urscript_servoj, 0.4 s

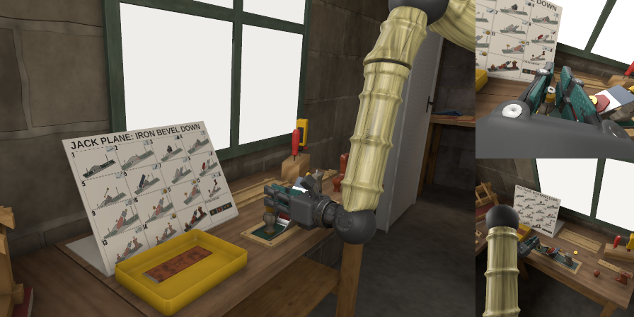R joints 117 -4 18 107 -129 -92 -17, 822 -178 111, 77 -64 -5, -64 -77 0, 15. Torso joints 680. Base. Camera 773 658 426, 17 -95 -26, -98 -18 3
servoj([2.0479, -0.0765, 0.3226, 1.8718, -2.2454, -1.5982, -0.3027])
rq_move(220)
set_torso([0.680])
set_base([0.000, 0.000, 0.0000])

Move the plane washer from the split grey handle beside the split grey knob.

servoj([2.0317, -0.0832, 0.3176, 1.8604, -2.2451, -1.5988, -0.2961])
rq_move(235)
set_base([0.000, 0.000, 0.0001])
